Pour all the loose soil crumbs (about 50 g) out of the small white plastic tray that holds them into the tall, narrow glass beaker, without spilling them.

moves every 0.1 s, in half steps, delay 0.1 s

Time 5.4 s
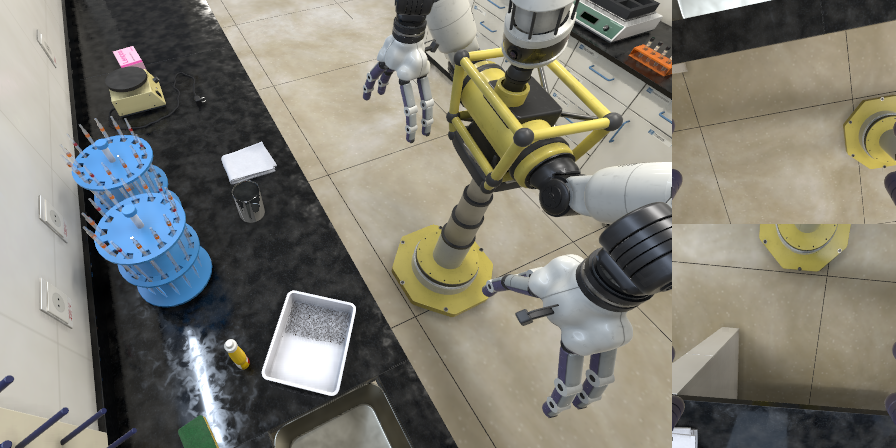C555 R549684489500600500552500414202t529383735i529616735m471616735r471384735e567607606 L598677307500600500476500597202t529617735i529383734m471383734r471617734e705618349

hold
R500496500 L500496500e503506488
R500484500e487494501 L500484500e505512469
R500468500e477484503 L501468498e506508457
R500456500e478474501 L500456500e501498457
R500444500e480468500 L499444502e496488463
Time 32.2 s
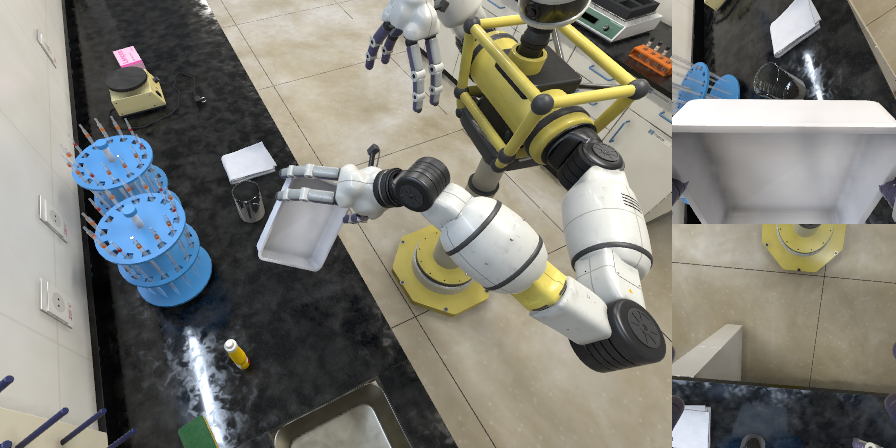C555 R549656489500600500552500414202t529383735i529616735m471616735r471384735e556587606 L492693403440571537579561510201t529613735i529387735m471391735r471609736e635673310

L501558426449498467500
L498564425451498468500e431450538
L494576423449498467500e430450541
L493582421449498467500e426462544
L491590420450498470500e426478544
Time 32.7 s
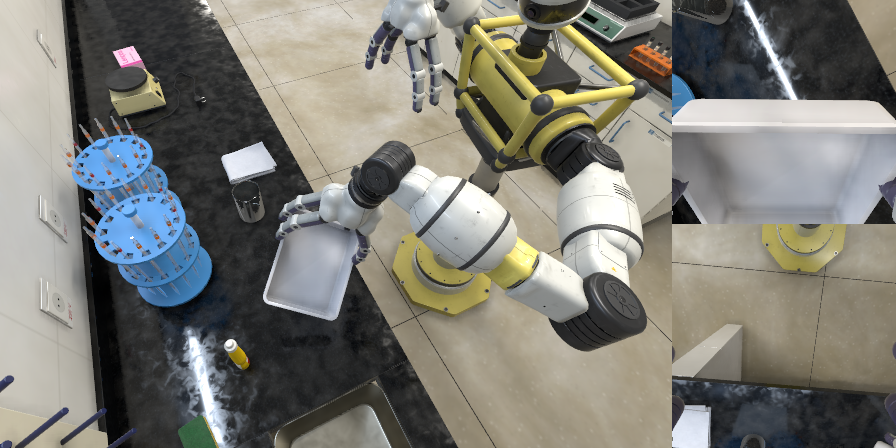C555 R549656489500600500552500414202t529383735i529616735m471616735r471384735e556587606 L493712382464593503592536488201t529613735i529387735m471391735r471609736e620662318

L489594421452498470500
L488598423455500474500
L486602426458500477500
L486604433462500481500
L487604440470500485500
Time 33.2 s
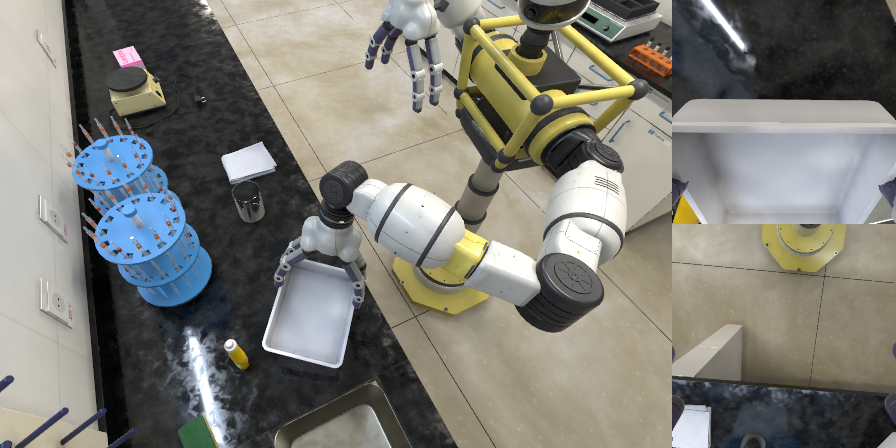C555 R549656489500600500552500414202t529383735i529616735m471616735r471384735e556587606 L492735362484595472597510479201t529613735i529387735m471390735r471609736e608662325

L489590454478500490500
L493580466485500495500
L493560482e489520504
L495544491e496516500
L496526498e498510499
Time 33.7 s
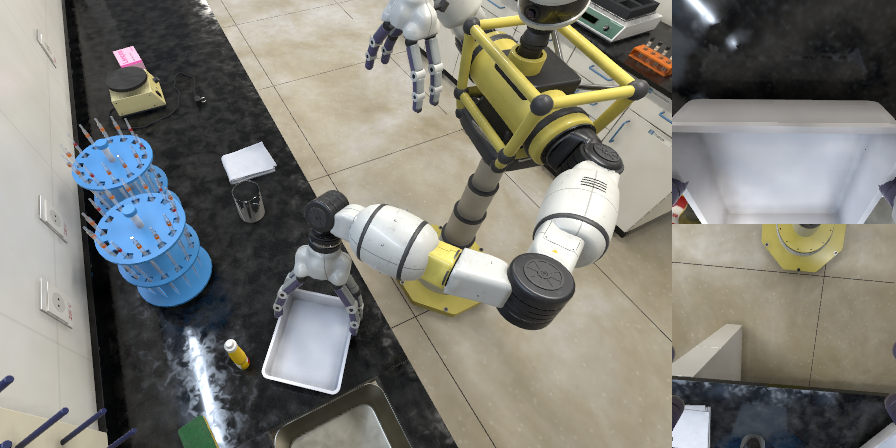C555 R549656489500600500552500414202t529383735i529616735m471616735r471384735e556587606 L490755351491591460598500478201t529613735i529387735m471390735r471609736e601670329

L500516500
hold
hold
hold
L500502500500500500500t500490503i500512504m500521505r500483505
Lt500499500i500500501m500500501r500500501
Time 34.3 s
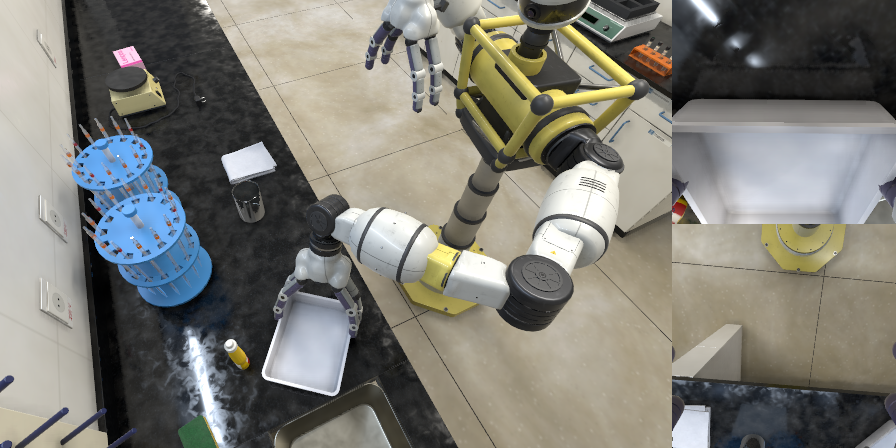C555 R549656489500600500552500414202t529383735i529616735m471616735r471384735e556587606 L490757351491591459598500478201t529613735i529387735m471390735r471609736e601670329

Lt500502500i500498500m500498500r500502500
Lt500504499i500497499m500496500r500503500
Lt500509496i500492496m500488496r500511496
Lt500522486i500478485m500476486r500524486
Lt500523483i500476482m500476484r500525483
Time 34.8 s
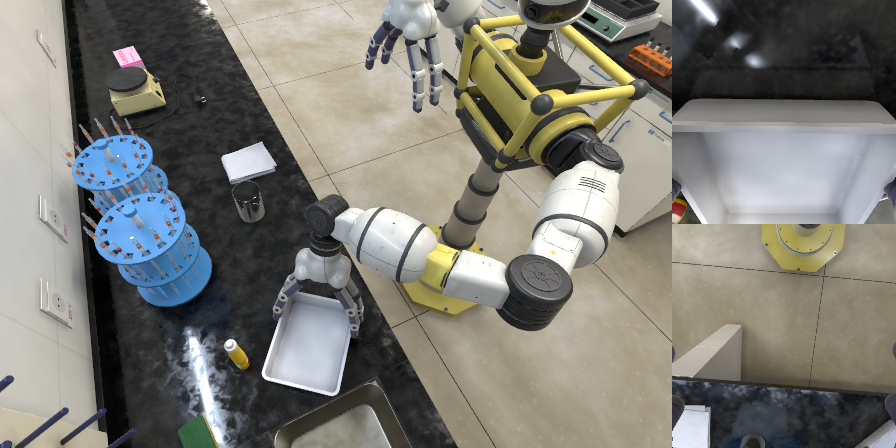C555 R549656489500600500552500414202t529383735i529616735m471616735r471384735e556587606 L490757351491591459598500478202t529623731i529378731m471380732r471619733e601671329

Lt500514489i500486489r500517488
Lt500504497m500493495
Lt500499500
hold
hold
